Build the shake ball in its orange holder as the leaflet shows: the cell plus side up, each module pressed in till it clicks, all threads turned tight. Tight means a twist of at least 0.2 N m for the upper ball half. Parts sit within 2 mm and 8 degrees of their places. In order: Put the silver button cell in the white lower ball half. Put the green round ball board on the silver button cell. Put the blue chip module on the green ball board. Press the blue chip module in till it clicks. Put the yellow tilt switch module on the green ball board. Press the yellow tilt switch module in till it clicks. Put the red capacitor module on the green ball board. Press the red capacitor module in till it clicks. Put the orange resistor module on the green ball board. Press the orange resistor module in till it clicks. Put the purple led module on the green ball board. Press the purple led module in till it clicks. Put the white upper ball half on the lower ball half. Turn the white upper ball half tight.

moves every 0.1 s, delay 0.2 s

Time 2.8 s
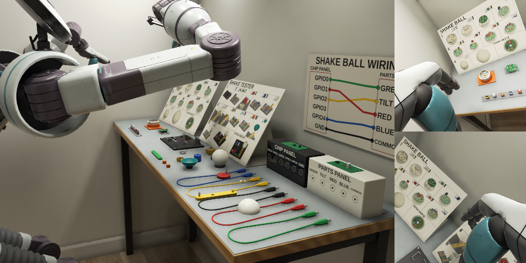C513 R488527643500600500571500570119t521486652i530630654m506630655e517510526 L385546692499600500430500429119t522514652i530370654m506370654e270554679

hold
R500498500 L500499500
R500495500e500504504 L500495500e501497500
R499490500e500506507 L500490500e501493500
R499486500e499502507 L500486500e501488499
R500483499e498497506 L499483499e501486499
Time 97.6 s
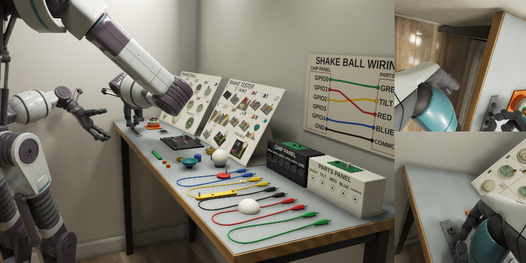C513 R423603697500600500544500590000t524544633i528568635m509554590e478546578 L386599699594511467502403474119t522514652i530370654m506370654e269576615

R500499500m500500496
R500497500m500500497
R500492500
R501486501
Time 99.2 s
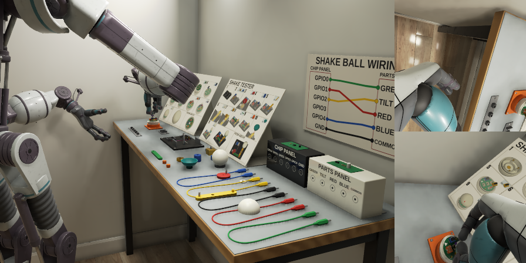C513 R445592714500600499544501590000t524544633i528568636m509554584e483537585 L386599699594511467502403474119t522514652i530370654m506370654e269576615

R500502499m500500501
hold
hold
hold
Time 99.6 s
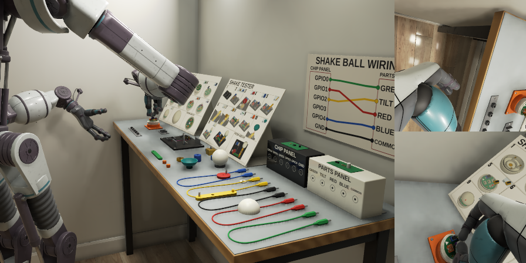C513 R445593714500600500544500590000t524544633i527568636m509555584e483538585 L385598699594511467502403474119t522514652i530370654m506370654e269576615

R500501501500501498500
R500502502500502497500
R499502501500502498500
R500502500
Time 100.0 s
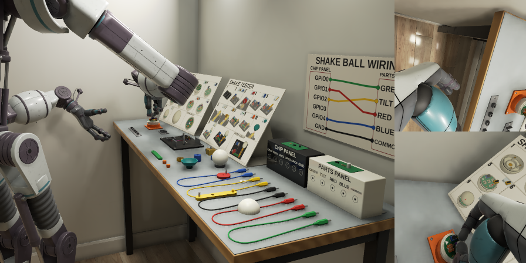C513 R445594714502600500545499589000t524544633i527568636m509555585e482539586 L386599699594511467502403474119t522514652i530370654m506370654e269576615

R500502500
R500502500
hold
R500501500
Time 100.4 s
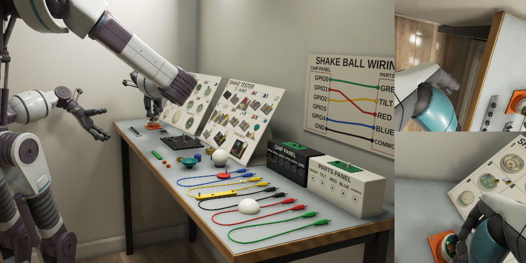C513 R445594714503600500546499589000t524544633i527568636m509555585e482539586 L386598699594511467502403474119t522514652i530370654m506370654e269576615

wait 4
R501501500t500501500i500499500
Rt500499500i500501500
R500501500
Rt500499500i500501500
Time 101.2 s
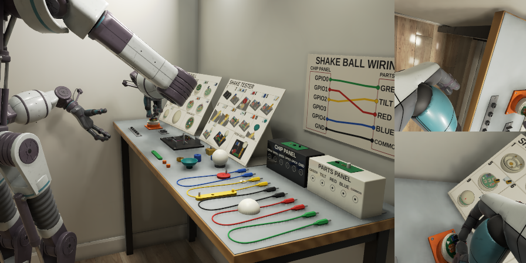C513 R445595714503600500546499589000t524544633i527568636m509555585e482539586 L385599699594511467502403474119t522514652i530370654m506370654e269576615

Rt500498500i500502500
Rt500496500i499504500
Rt500493501i499508500m500500502
Ri499509500m500499505
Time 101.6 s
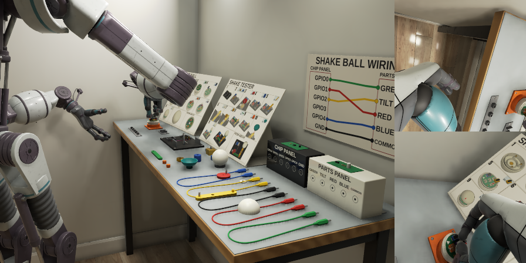C513 R445595714503600500546499589001t524542633i527570635m509555585e482539586 L385599699594511467502403474119t522514652i530370654m506370654e269576615

Rt500495500i499507500m500499506
Rt501497500i500502500m500500505
Rt501500500i500499500
Rt500503500i500498500
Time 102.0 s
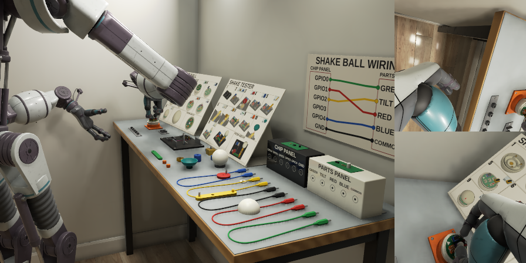C513 R445595714503600500546499589010t524536633i526579635m509554590e482539586 L385599699594511467502403474119t522514652i530370654m506370654e269576615

R500496500t500504500m499500501
R500493500
R501492501m500500501
R501494503
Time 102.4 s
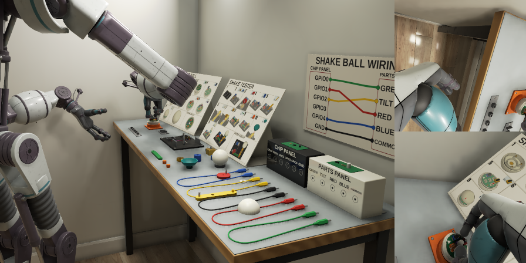C513 R445594715503600500546499589007t524538633i526577635m508554592e482539586 L385599699594511467502403474119t522514652i530370654m506370654e269576615

R502496506500499501500
R503498508500498502500
R503500507
R502502506500499501500e501497503
